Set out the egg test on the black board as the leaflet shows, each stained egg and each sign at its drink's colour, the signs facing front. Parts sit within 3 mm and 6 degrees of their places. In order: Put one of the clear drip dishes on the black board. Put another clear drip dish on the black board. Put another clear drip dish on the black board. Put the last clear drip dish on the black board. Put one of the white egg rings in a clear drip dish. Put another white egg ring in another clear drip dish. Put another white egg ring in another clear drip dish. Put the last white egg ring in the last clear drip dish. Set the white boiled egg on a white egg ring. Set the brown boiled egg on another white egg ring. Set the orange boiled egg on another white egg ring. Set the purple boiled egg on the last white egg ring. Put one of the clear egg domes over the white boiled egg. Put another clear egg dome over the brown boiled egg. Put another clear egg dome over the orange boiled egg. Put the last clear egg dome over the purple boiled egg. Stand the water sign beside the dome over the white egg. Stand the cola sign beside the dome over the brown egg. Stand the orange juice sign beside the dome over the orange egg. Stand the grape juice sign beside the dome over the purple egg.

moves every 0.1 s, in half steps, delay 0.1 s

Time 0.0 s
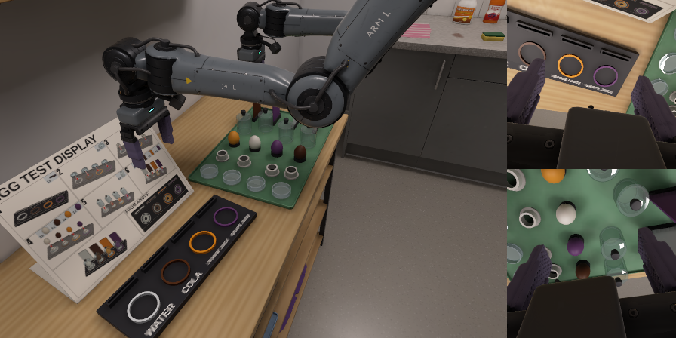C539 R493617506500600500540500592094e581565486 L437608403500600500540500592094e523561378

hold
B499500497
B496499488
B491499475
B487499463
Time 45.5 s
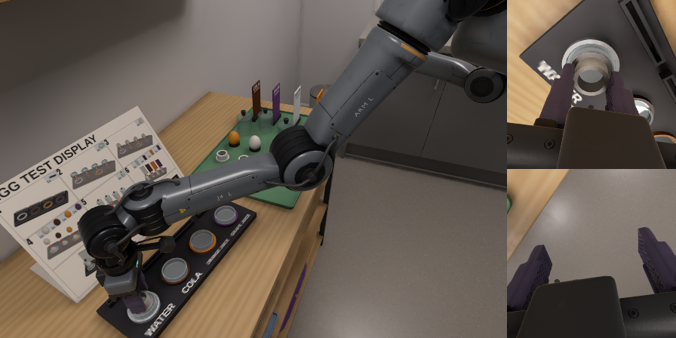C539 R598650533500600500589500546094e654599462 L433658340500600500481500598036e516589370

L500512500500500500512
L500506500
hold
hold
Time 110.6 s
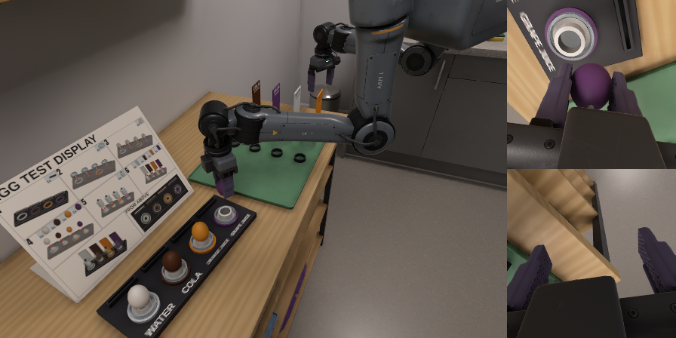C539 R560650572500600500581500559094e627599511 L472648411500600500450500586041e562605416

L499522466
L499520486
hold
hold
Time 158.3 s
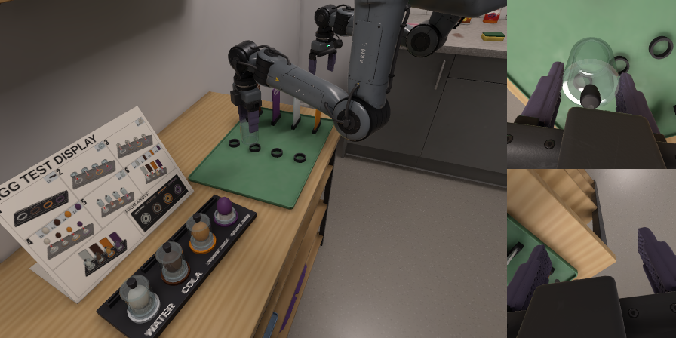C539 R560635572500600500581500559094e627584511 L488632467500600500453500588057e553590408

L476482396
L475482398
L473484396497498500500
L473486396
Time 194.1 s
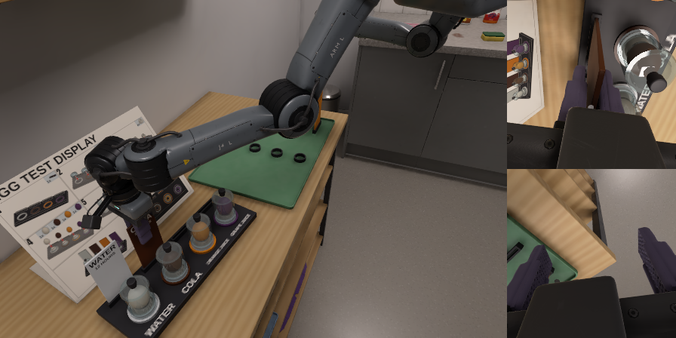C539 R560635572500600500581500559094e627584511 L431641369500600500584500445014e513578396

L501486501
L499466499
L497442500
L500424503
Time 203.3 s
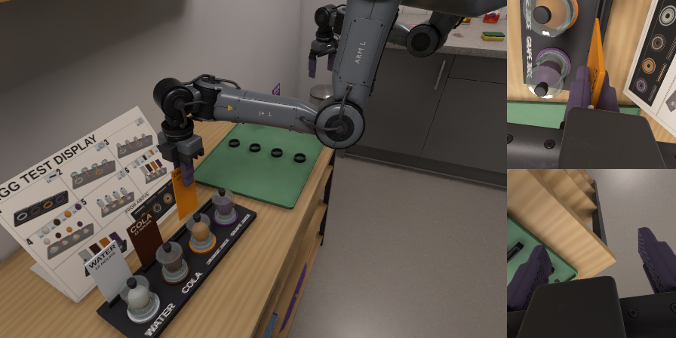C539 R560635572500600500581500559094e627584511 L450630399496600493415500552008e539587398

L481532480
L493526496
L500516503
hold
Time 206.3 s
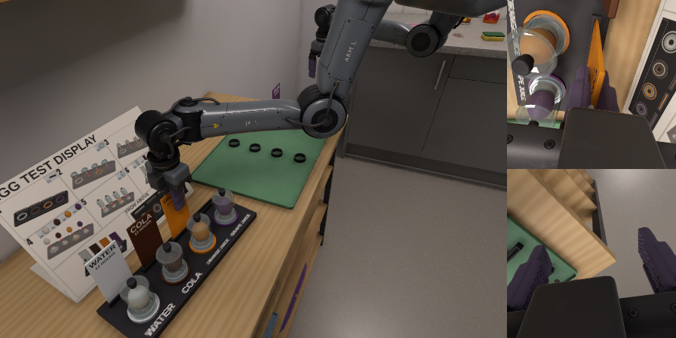C539 R560635572500600500581500559094e627584511 L445642393500600500416500554008e531587409

hold
hold
hold
hold
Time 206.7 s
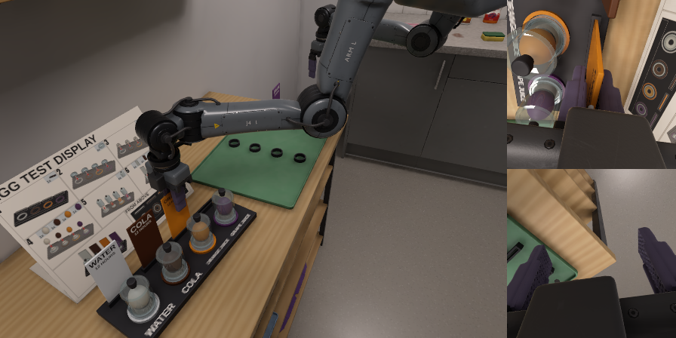C539 R560635572500600500581500559094e627584511 L445642393500600500416500555015e531587409

hold
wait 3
L500488500500500500517
L500472500
L499448499
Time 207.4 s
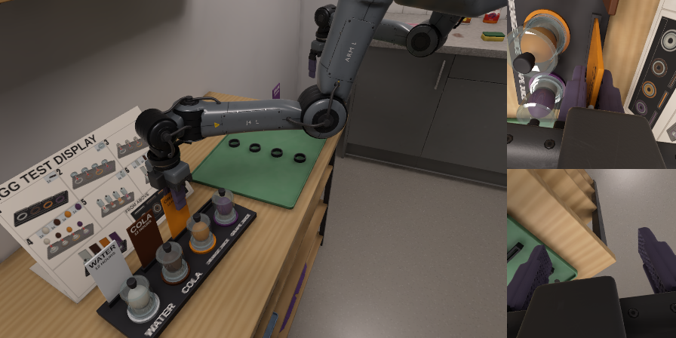C539 R560635572500600500581500559094e627584511 L446640393500600500416500555015e531587409

L500432500
L502430504
L505438513
L517452538
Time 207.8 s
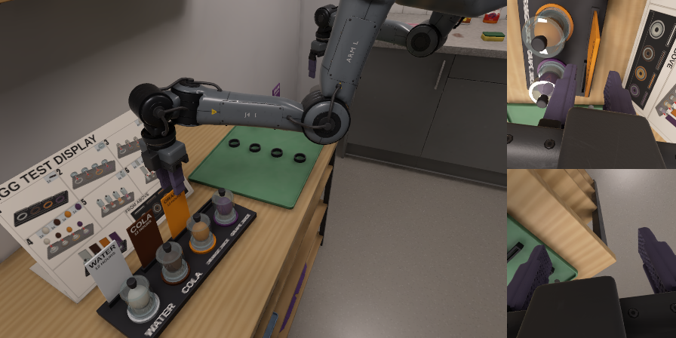C539 R560635572500600500581500559094e627584511 L446626394500600500416500555032e531586401

L528466564
L539482585
L544492594501498499500
L545498599
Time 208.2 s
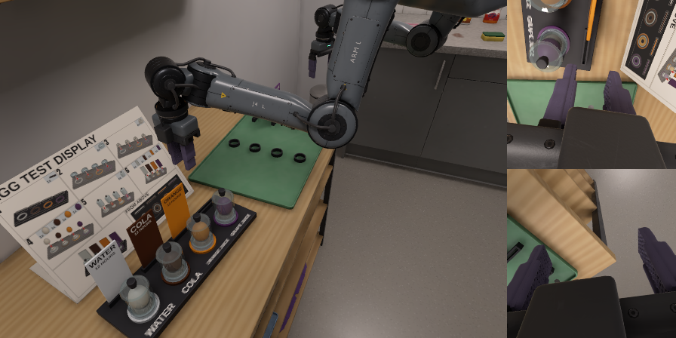C539 R560635572500600500581500559094e627584511 L453619409500600500416500555032e535586397

L545502599500496500500
L544506597
L544508597501496499500
L544508600501496499500
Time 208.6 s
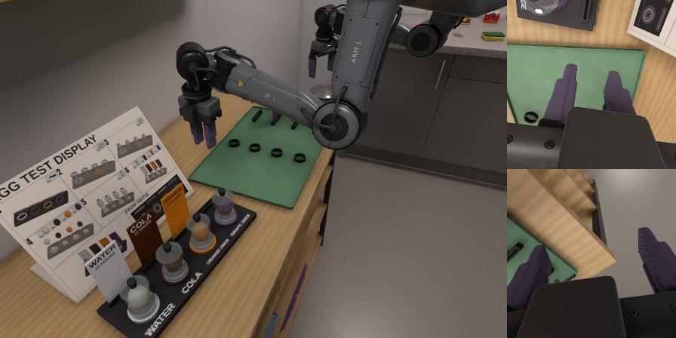C539 R560635572500600500581500559094e627584511 L463620430500600499415500552032e539587396

L542506599500496500500
L542506599501496501500e485500511
L542508599503496500500
L544508597501496499500
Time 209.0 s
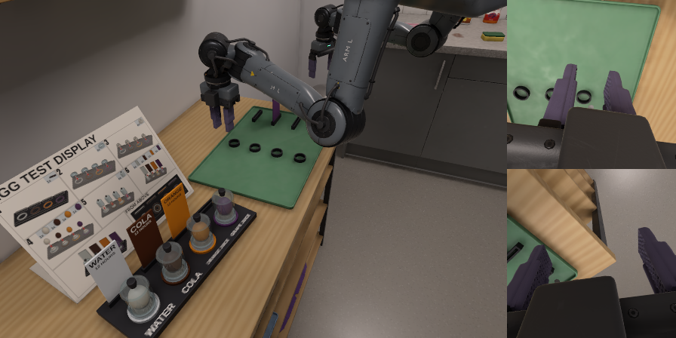C539 R560635572500600500581500559094e627584511 L473621452500600499413500550032e537587397

L542508599500496500500
L541508597501494501500
L544508597
L545508599501496499500
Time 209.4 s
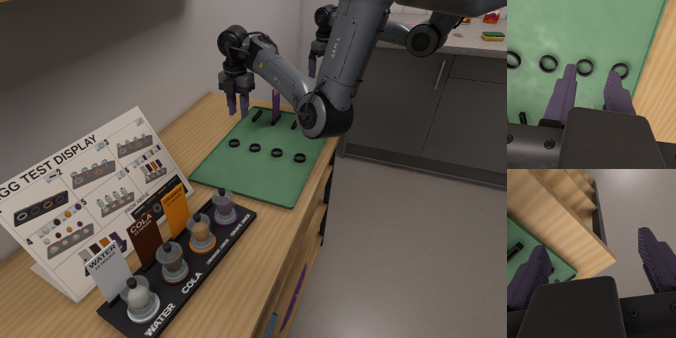C539 R560635572500600500581500559094e627584511 L483623474500600499411500546032e532587404

L544508597501496499500
L544508597501496499500
L545508599500496500500
L544506600501496501500
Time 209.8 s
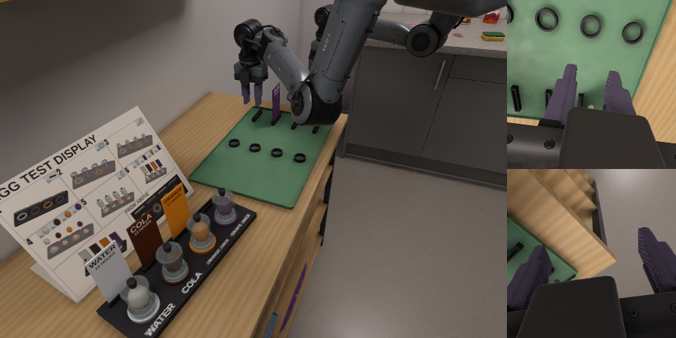C539 R560635572500600500581500559094e627584511 L493625495500600499410501543032e530587417

L544506597503496500500
L544508597
L544508597500498500500
L542506596
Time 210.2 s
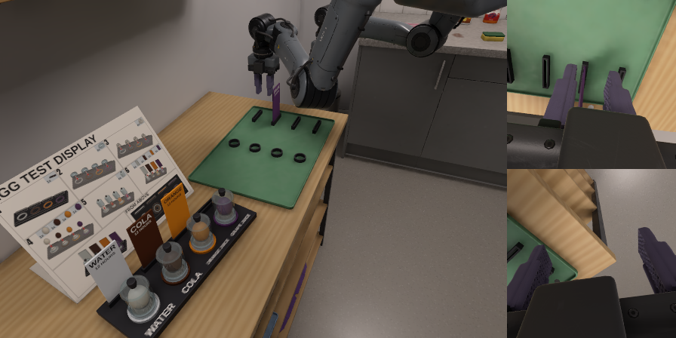C539 R560635572500600500581500559094e627584511 L503627517500600500409500541032e531585434

L542506590
L536506576
L528504561
L519502542
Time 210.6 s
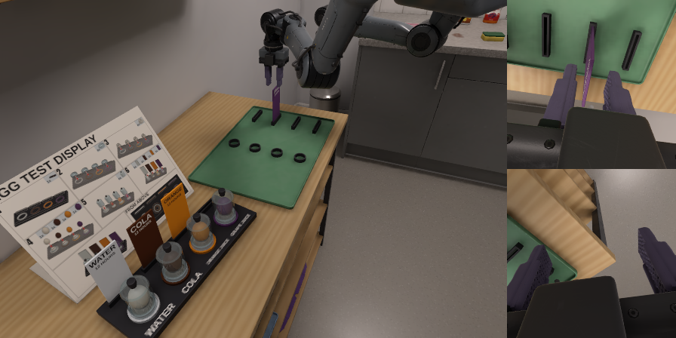C539 R560635572500600500581500559094e627584511 L511628535500600499409500541032e535581451

L511502524
L505502510
hold
hold
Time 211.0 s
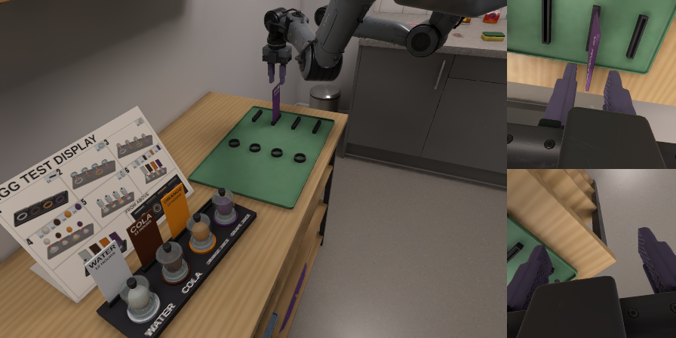C539 R560635572500600500581500559094e627584511 L513629540500600499409500541032e537578457

hold
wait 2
L499510499
L498524496
L500542494
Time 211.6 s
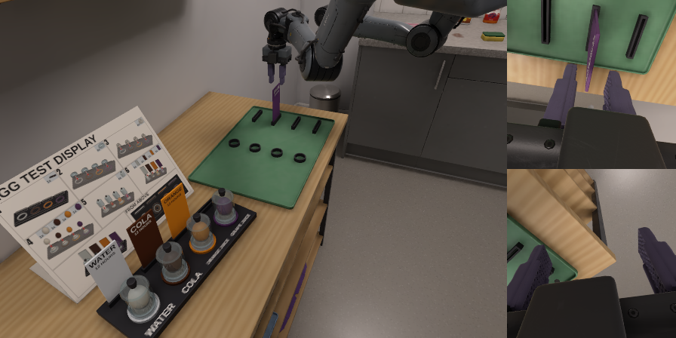C539 R560635572500600500581500559094e627584511 L513629540500600500409500541032e538578457

L500556497
L501556499
L500548500
L500532500501498501500
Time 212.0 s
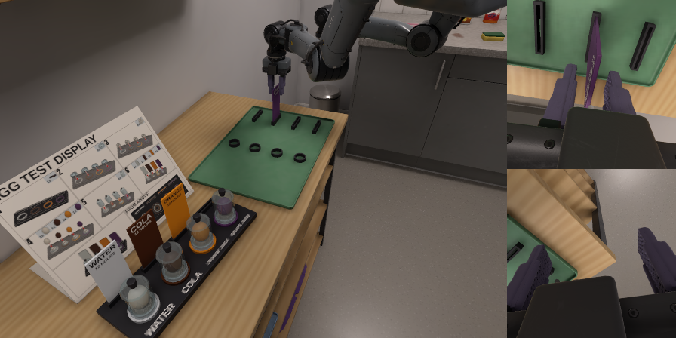C539 R560635572500600500581500559094e627584511 L513639539500600499409500541032e542579458

L500516500501498501469
L500508500
hold
L499502501
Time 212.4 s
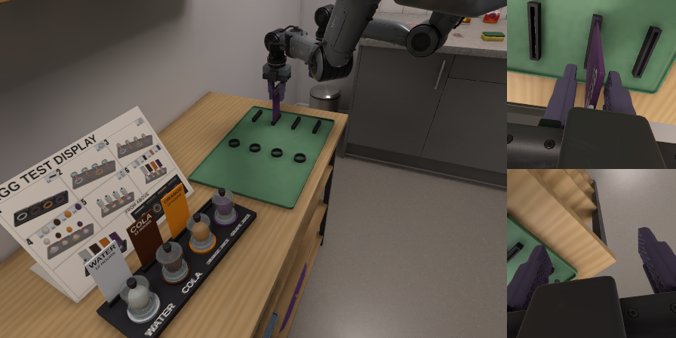C539 R560635572500600500581500559094e627584511 L513645539500600500408500540032e544578459

hold
hold
hold
L500488500
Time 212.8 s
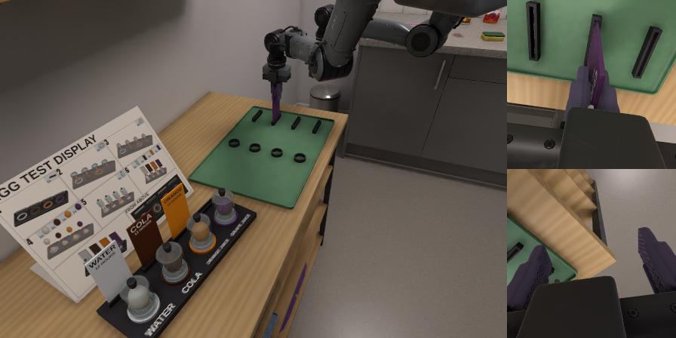C539 R560635572500600500581500559094e627584511 L513646539500600500408500540008e544578459

L499474499
L497460494
L494450483
L481454455
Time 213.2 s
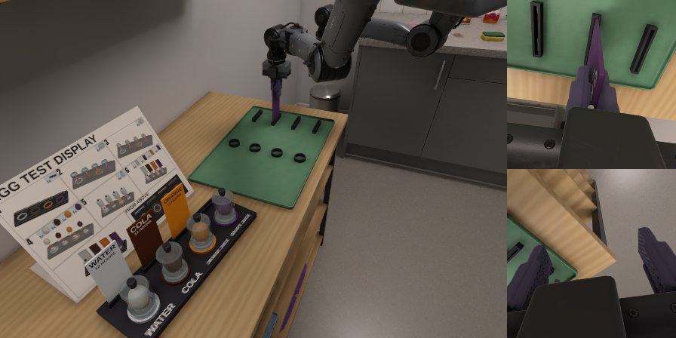C539 R560635572500600500581500559094e627584511 L513640539500600500408500540008e542579457

L470464429499500499500
L462476411
L459484405499502499500
L458488401497502500500
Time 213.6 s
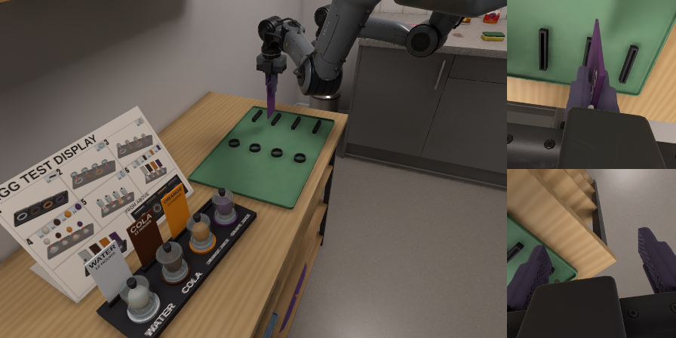C539 R560635572500600500581500559094e627584511 L507632525500600500408499540008e535584444

L458492401497502500500
L456494400497504500500
L458496401497504500500
L458496401496504502500
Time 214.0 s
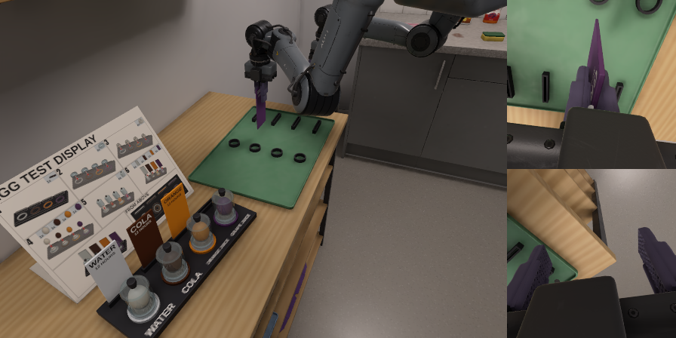C539 R560635572500600500581500559094e627584511 L497629504499600499409500542008e531587425

L458498401496504502500
L458498401496504502500
L458498401496504502500
L458496401496506502500
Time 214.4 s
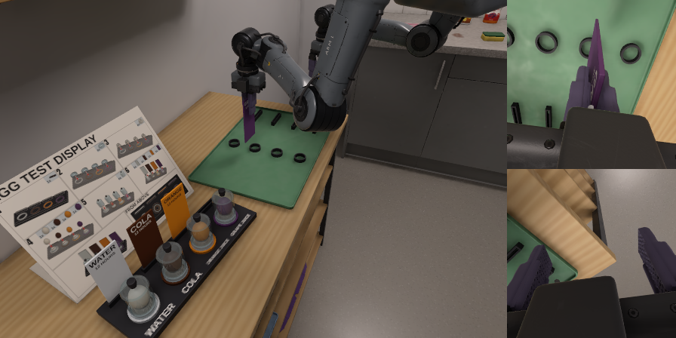C539 R560635572500600500581500559094e627584511 L488629482498600497411500545008e531587410

L458496401
L459498403496504502500
L459498403496506502500
L458498401
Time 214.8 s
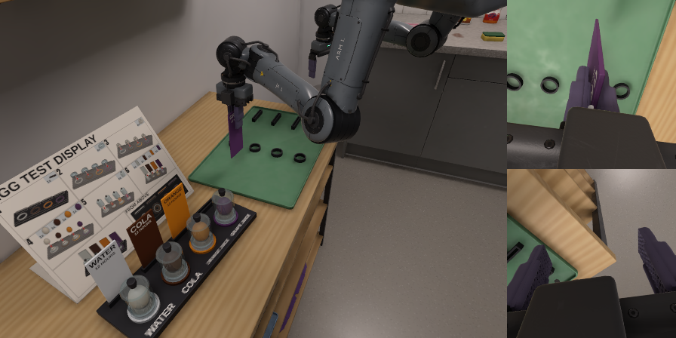C539 R560635572500600500581500559094e627584511 L479628463498600496412500548008e535587398

L458500401497504503500
L459502403
L459506403496502502500
L458512407497502500500
